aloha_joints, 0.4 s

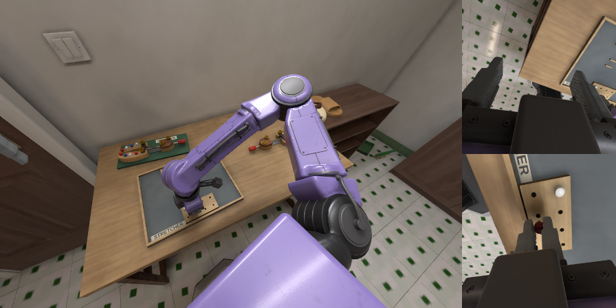R joints 115 36 62 129 -58 -81 30, 354 -87 59, 0 0 -100, 98 -19 0, 13. L joints 142 9 18 57 16 -108 44, 601 240 316, 0 0 -100, 0 -100 0, 94. Torso joints 639. Base. Head -39 49. Camera 111 -49 593, 51 -42 -75, -63 -78 0
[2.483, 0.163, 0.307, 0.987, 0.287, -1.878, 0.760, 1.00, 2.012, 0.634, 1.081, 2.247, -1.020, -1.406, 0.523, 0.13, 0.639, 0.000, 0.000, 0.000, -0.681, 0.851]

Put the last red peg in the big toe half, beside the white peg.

[2.484, 0.163, 0.307, 0.987, 0.287, -1.877, 0.760, 1.00, 2.150, 1.027, 1.026, 2.326, -0.901, -1.616, 0.309, 0.00, 0.640, 0.000, 0.000, 0.000, -0.680, 0.851]
